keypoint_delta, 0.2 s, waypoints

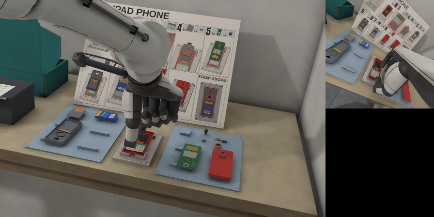R -10 441 776, -2 100 1, 27 -1 96, 21, tips 24 37 155, 24 97 157, 9 62 105, -14 57 94, -31 55 84. Base. Camera 486, 4 42 91, 100 -10 0

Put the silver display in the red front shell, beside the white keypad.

R486486510491499502504498507t500501500i500500500m500500500r500500500l500500500 B500500500
